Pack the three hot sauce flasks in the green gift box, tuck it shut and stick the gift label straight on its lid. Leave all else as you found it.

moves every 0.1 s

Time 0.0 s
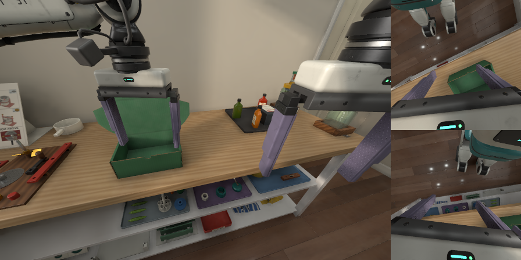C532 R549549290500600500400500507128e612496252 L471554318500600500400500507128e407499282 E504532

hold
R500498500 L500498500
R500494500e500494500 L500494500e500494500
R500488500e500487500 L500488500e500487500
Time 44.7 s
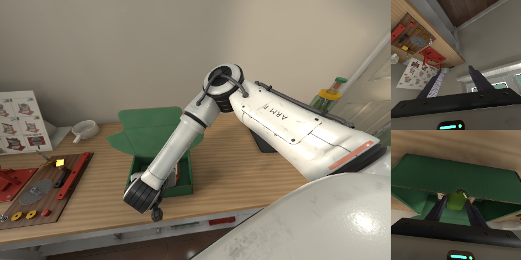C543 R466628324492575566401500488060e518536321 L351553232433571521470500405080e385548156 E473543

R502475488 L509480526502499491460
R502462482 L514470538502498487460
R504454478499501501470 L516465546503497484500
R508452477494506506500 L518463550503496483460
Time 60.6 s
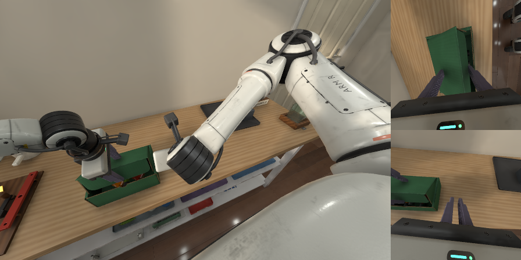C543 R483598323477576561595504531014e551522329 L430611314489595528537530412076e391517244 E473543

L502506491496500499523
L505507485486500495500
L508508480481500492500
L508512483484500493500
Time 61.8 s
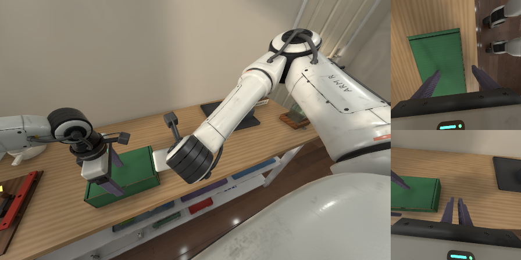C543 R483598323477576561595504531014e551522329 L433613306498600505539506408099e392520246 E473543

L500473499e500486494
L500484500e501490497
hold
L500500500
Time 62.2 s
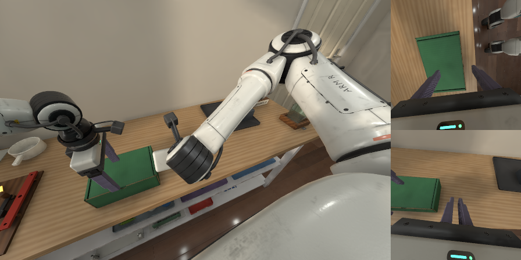C543 R483598323477576561595504531014e551522329 L433605306498600505539505408099e392516244 E473543

hold
hold
B501500504
B502500510
B502500518
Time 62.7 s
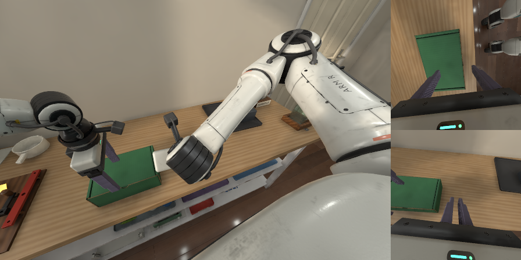C543 R483598323477576561595504531014e552522328 L433605306498600505539505408099e392516245 E473543

B503500525
B504500532
B505500539
L499501500 B506500546
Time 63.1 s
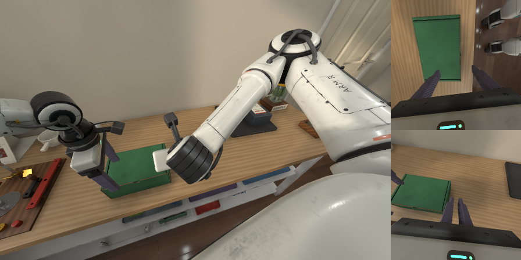C543 R483598323477576561595504531014e553522328 L433605306498600505539505408099e393516246 E473543

R499500500 L499500499 B507501552
B508501557
B509500562
B509500567
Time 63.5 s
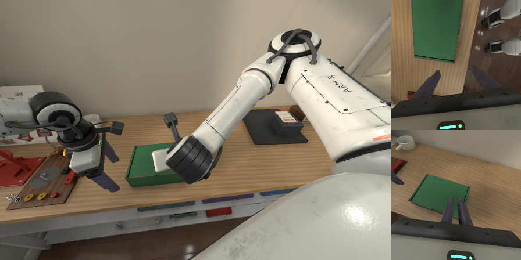C543 R482598323477576561595504531014e554522327 L433605305498600505539505408099e393516246 E473543

R500500500 L500500500 B509501571
R499500499 B510501575
B510501578
B510501580
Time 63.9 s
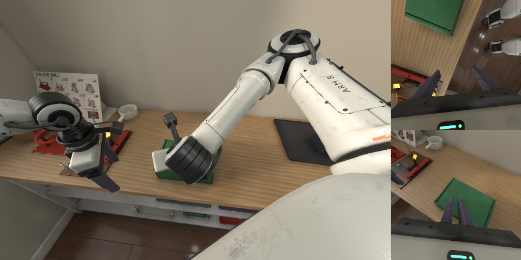C543 R482599323477576561595504531014e554522327 L433606305498600505539505408099e393516247 E473543

B511501582
B511500584
B511500584
B511501583
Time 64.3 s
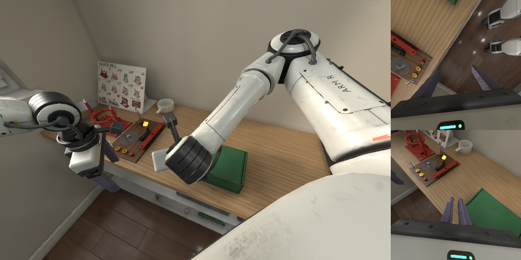C543 R482598323477576561595504531014e554522327 L433605305498600505539505408099e393516247 E473543

B511501582
B511501581
B511501579
B510501577
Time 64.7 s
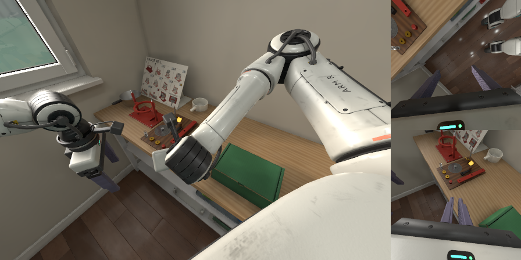C543 R482598323477576561595504531014e554522327 L433606305498600505539505408099e393516247 E473543

B509501573
B509500569
B509500564
B508500559
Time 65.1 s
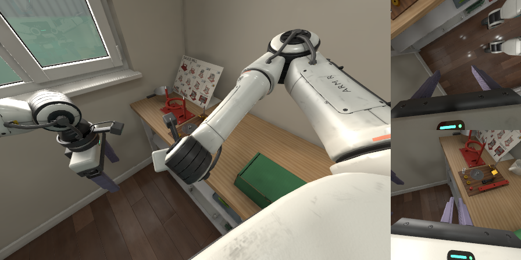C543 R482598323477576561595504531014e553522327 L433606305498600505539505408099e393516246 E473543

B507501553
B506501548
R501500500 B505500542
B504500535
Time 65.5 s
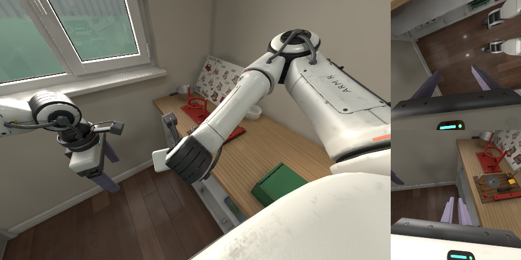C543 R483598323477576561595504531014e552522328 L433606305498600505539505408099e392516245 E473543

L501500501 B504500527
B503500520
B502500514
R501500500 L501500500
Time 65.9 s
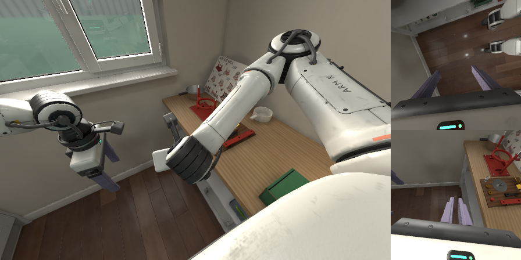C543 R483599323477576561595504531014e551522329 L433606306498600505539505408099e392516244 E473543

B496500501
B487500498
B476500497
B466500495
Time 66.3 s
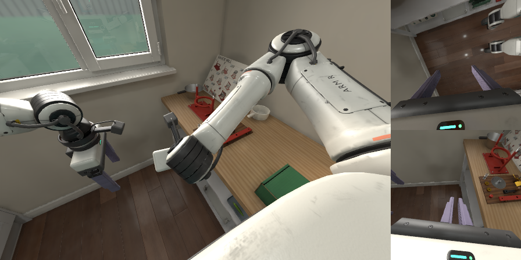C543 R483599323477576561595504531014e550522330 L433606305498600505539505408099e391516245 E473543

B457500494
B449500493
B442501493
B437501492
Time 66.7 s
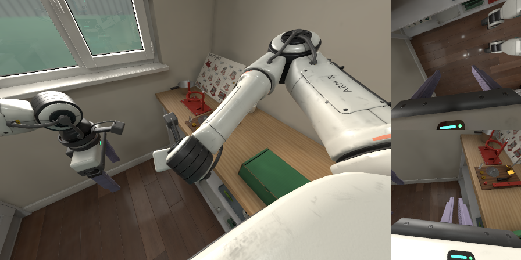C543 R483599323477576561595504531014e549522332 L433606306498600505539505408099e390516247 E473543

B434500492
B433500491
B434501491
B436501492
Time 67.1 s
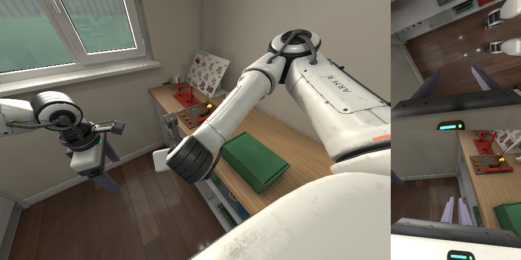C543 R483598323477575561595504531014e549522332 L433605306498600505539505408099e390516247 E473543

B439500492
B444500493
B451500494
B459500495
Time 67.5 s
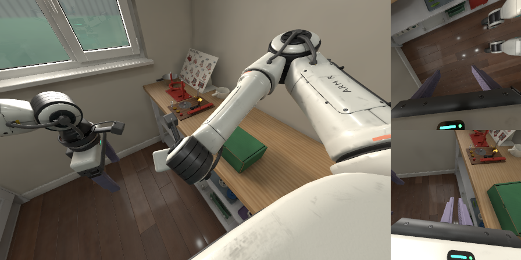C543 R483598323477575561595504531014e549522331 L433605306498600505539506408099e391516246 E473543

B469500495
B479501497
B489500499
hold
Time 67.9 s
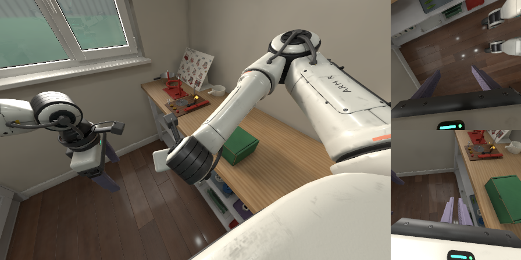C543 R483598323477575561595504531014e551522329 L433605306498600505539506408099e392516245 E473543

hold
hold
hold
hold
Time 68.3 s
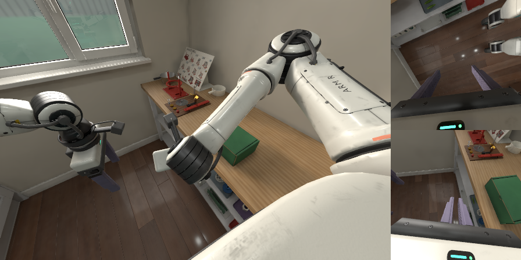C543 R483599323477576561595504531014e551522329 L433606306498600505539505408099e392516244 E473543

hold
hold
E491499
E467496
E434492
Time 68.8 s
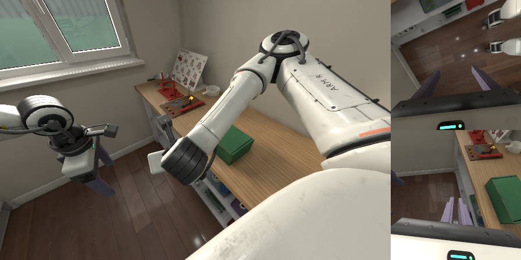C543 R476599321472576559592504538014e544522332 L428606300497600505545505411099e391516236 E468543

E401489
E380487
E373486
E383487
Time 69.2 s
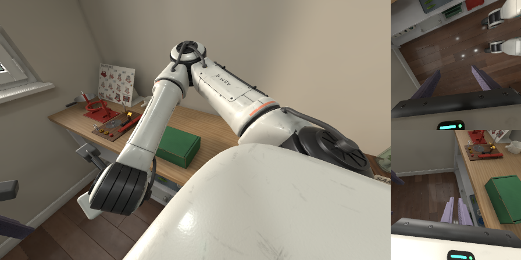C540 R435600298447576539563504578014e489523340 L403607256495600503582505444099e402517183 E440540

E408490
E444494
hold
hold
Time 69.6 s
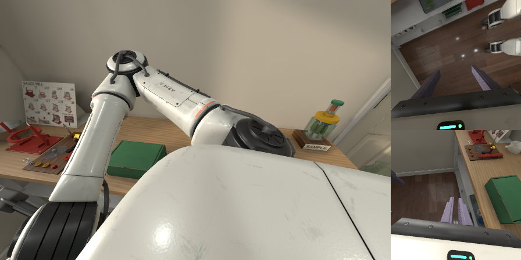C538 R420600279439576525541504591014e462524333 L399607231495600502594505466099e416518159 E425538

hold
hold
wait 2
R506503516502496492512
R513505534504492484500
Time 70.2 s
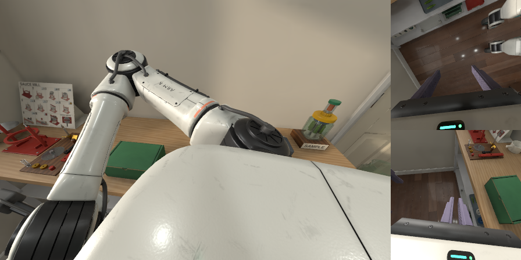C538 R421601281442578524539501592014e464523336 L399608230495600502594505467099e417518159 E425538

R523507548505488478500
R533508553505486474500e558494543
R544507550503485473500
R552506545501484474500
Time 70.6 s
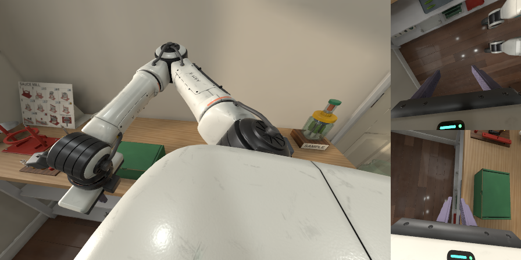C538 R434604302469593520517485597026e488522354 L399607230495600502594505467099e417518159 E425538

R556506541500484476500
R558505540499484477500
R560504539499485477500
R560504538498485477500
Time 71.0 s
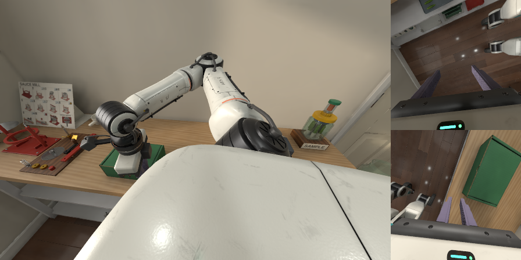C538 R459606320497599514489486598026e514530363 L399607230495600502594505467099e417518159 E425538

R561504536496485478500
R562503535495486479500
R564502533495487480500
R563502530494487481500
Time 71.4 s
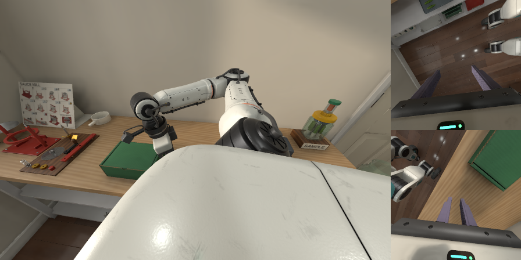C538 R485607334524597507466501594026e536541362 L399607230495600502594505467099e417518159 E425538

R555501525494489484500
R546500521496491487500
R542500520496492488500e525499491
R544500522495492487500e524487491
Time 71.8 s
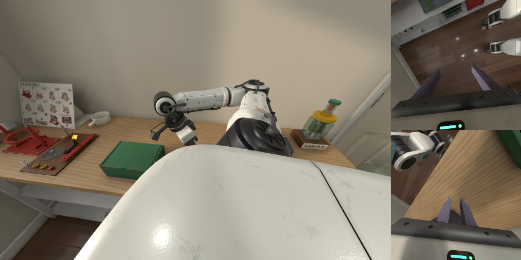C538 R506608343541591503454518587026e552547357 L399607230495600502594505467099e417518159 E425538

R547500523493492486500e523482491
R549500525492491486500e520480490 Le500499500
R553500531489489484500e514477491
R556500536486489482500e506475495
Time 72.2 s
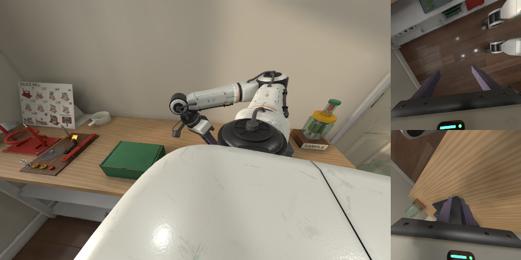C538 R528608355560580498449540577026e561538353 L399607230495600502594505467099e417518159 E425538

R557500538485489481500e498473499
R556499539484489481500e489473503
R555499540482490482500e481479507
R554499540481491482500e474488511
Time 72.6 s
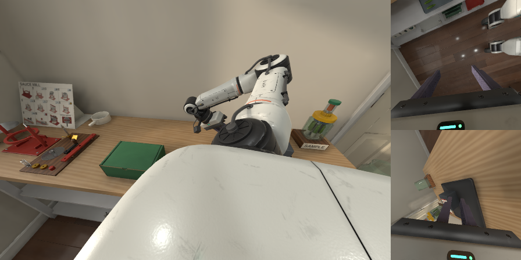C538 R552608371580559490455570555026e557528354 L399608230495600502594505467099e417518159 E425538

R554499541481492482500e475500512
R554500541480493483500
R554500540479495483500
R551499538480496484500
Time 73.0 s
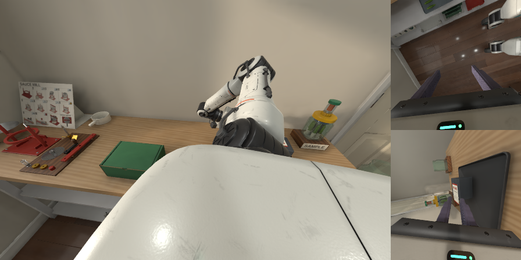C538 R576607389593532483473592526026e547532359 L399607230495600502594505467099e417518159 E425538

R544499534482497486500
R535499528485497489500
R523500519490498493500
R513501511494498496500
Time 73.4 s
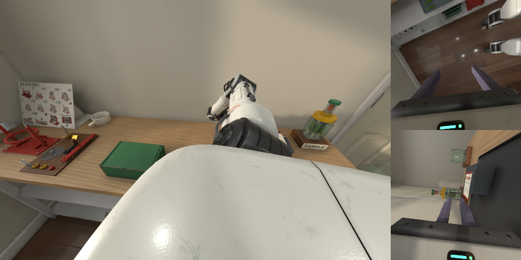C538 R592607400597513480488599504026e539546361 L399607230495600502594505467099e417518158 E425538

R505501505
R501501502500499499500
hold
hold
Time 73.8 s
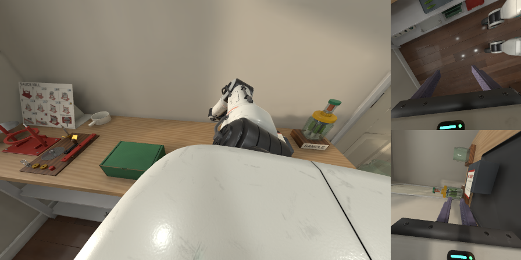C538 R593607402598510481490599502026e538548362 L399607230495600502594505467099e417518159 E425538

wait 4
R500501500
hold
hold
hold
R506513499
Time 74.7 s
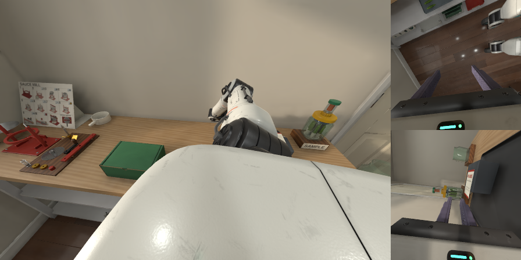C538 R593607402598510481490599502026e538548362 L399607230495600502594505467099e417518159 E425538

R513527497
R520532497
R525528496
R528517495
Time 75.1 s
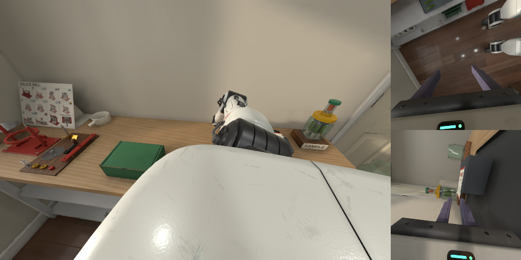C538 R601619400598510481490600502026e535559360 L399607230495600502594505467099e417518159 E425538

R529507494
R527502495
R522500496
R513499498
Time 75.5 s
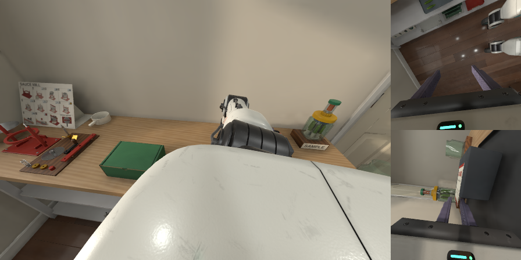C538 R613621398598510481490600502026e538560360 L399607230495600502594505467099e417518159 E425538

R504500499
hold
R499500500500500500496
hold
hold
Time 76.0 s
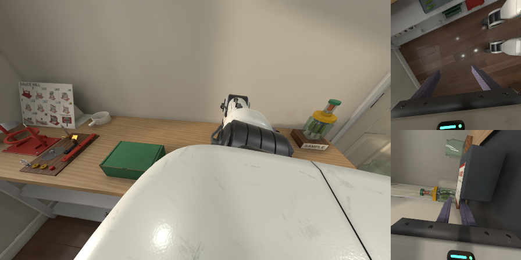C538 R614621398598510481490599502026e538559360 L399607230495600502594505467099e417518159 E425538

hold
hold
R500500500500500500496
hold
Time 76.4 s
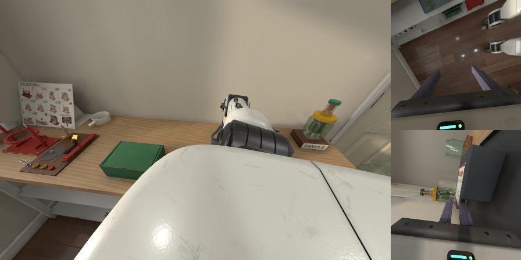C538 R614621398598510481490599502018e538559360 L399607230495600502594505467099e417518159 E425538

R500500500500500500496
hold
R500500500500500500496
hold
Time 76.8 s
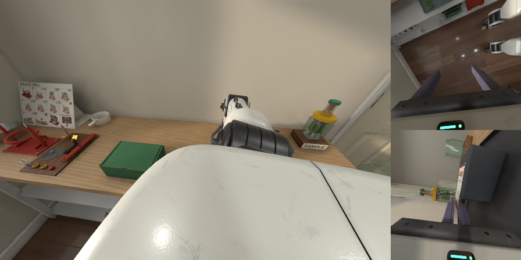C538 R614621398598510481490599502010e538559360 L399607230495600502594505467099e417518159 E425538

R500500500500500500497
hold
R500500500500500500497
hold
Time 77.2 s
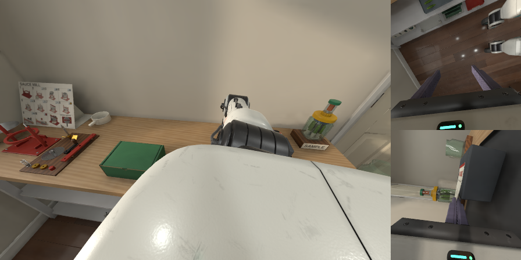C538 R614621398598510481490600502000e538559360 L399607230495600502594505467099e417518159 E425538

hold
hold
R500493499
R500484498
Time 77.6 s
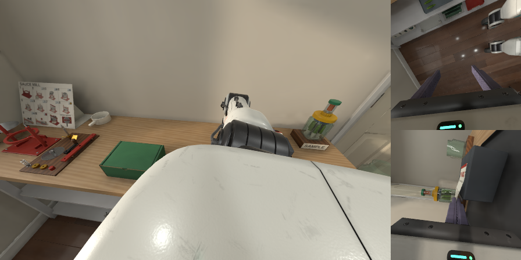C538 R614619397598509481491600502000e538558360 L399607230495600502594505467099e417518159 E425538

R499477496
R499474494
R499472492
R498471490
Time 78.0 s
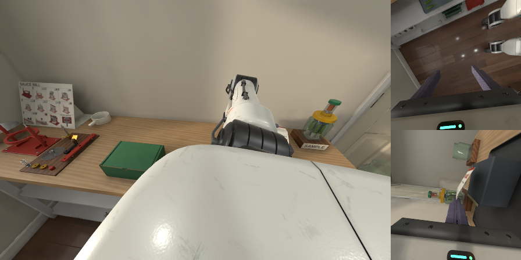C538 R613607394598510481490599502000e541543361 L399607230495600502594505467099e417518159 E425538

R498473489
R499478491
R499488495
hold
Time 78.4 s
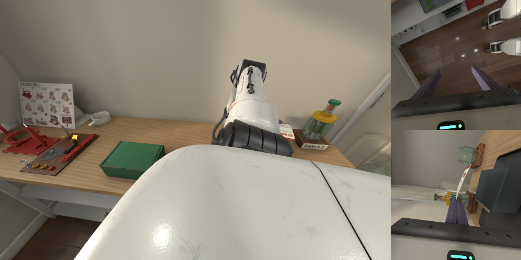C538 R612599391598510481490599502000e543532360 L399607230495600502594505467099e417518159 E425538

hold
hold
R491500487500503500500 L495499503501496500460
R479501472500506501500 L490497506501492500460
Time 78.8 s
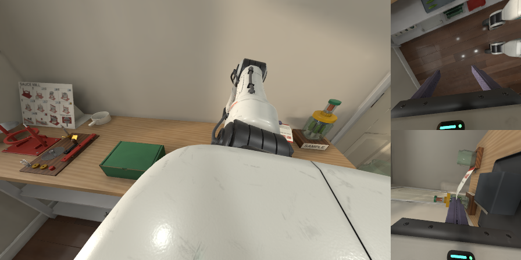C538 R609600388597511478490599502000e543531360 L398607231495600502595506470099e417518159 E425538

R469501459501508501500e507488496 L489497507501490500460
R463501451501510501500 L489497507502489500500
R461501447501511502500 L486496509502487500460
R460501446501512501500 L482495512502484500460
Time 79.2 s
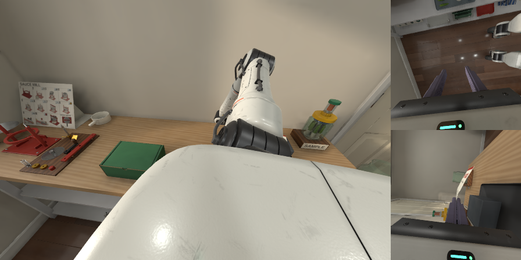C538 R594600367593513466488599506000e546525358 L392605235495600503599506489059e416518162 E425538

R458502447501512501500 L480495513503483500469
R457502448500513501500 L480495513503483501500
R456501448501514501500 L480494512503483501500
R454501450501514501500 L480494512503483500500
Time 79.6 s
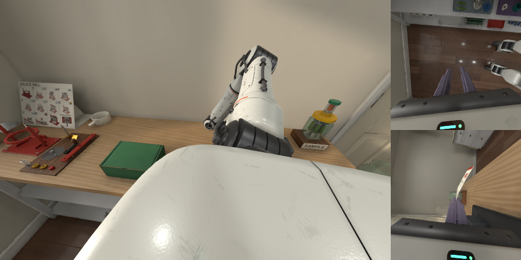C538 R575601344585516450487599509000e547524357 L383603240493600506599506515028e416519168 E425538

R451502453500514501500 L481495513503483500500
R448502455500515501500 L481495513503483500500
R446502457501517501500 L481495512503483500500
R443502460501518502500 L481495512503483500500
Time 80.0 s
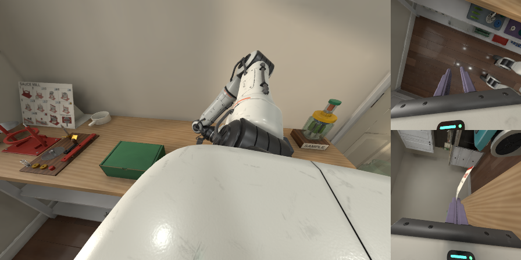C538 R553601325572518433488598513000e546527358 L375601245492599508591504540028e415520174 E425538

R440502464501518502500 L481495512503483499500
R438503468500519501500 L481495512503484499500
R435503473500520501500 L485496509502488500500
R433503478500521501500 L490497507501491500500
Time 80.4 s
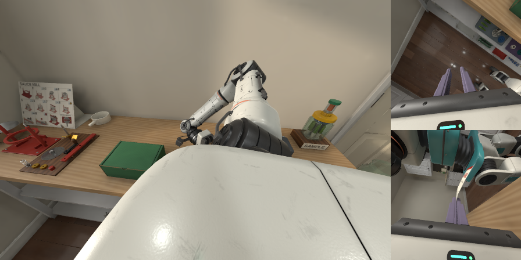C538 R526602312552519417490598516000e543534360 L368599250492599510581501559028e416523181 E425538

R432502483500522501500 L491498505501493500500
R433502488500521501500 L492498505502494500500
R445502493500517501500 L495499503501496500500
R461502497500513501500
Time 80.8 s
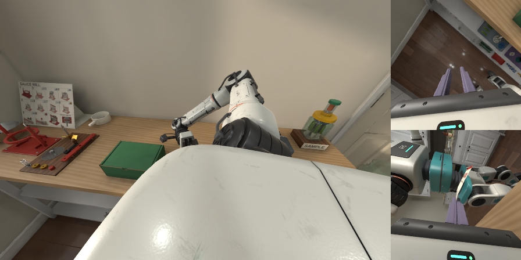C538 R502602308529519406494598518000e540541362 L365598251492599511576500565028e416524184 E425538

R479502499
R493501500500503500500
hold
hold
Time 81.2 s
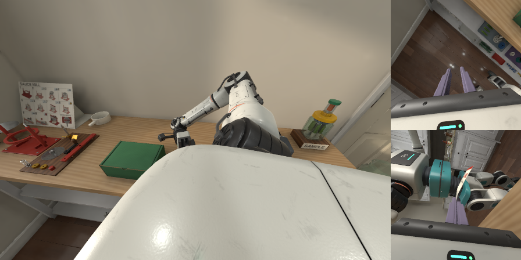C538 R498603308525519405494598518000e539542362 L365598251491599511576500565028e416524184 E425538

hold
B500500493
B500500482
B499500469
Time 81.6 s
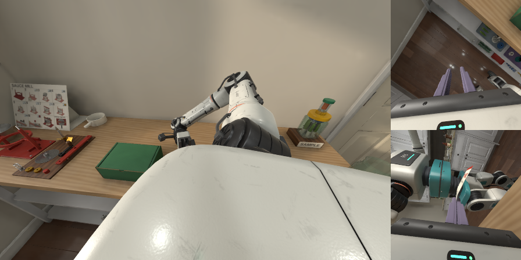C538 R498603308524519405494598518000e537542362 L365598251491599511576500565028e416524183 E425538

L501499502 B498500457
B498500447
R501500500 L501500501 B498500438
L500501501 B497500431
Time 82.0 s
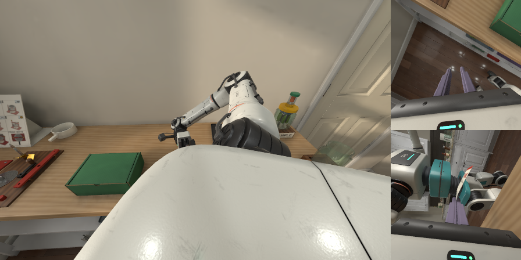C538 R499603308524519405494598518000e535542362 L365598252492599511576500565028e417524182 E425538

B497500426
B497500424
L500499500 B497501424
R500500500 B497501427
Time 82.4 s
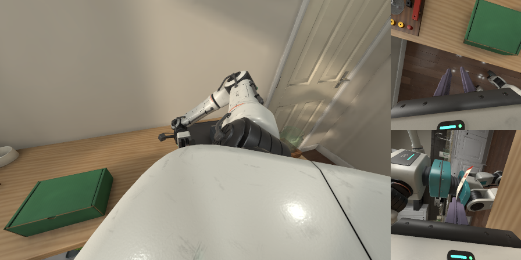C538 R499603308524519405494598518000e535541362 L365598252492599510576500565028e417524182 E425538

B498500431
B498500437
B498500446
L500500499 B498500456
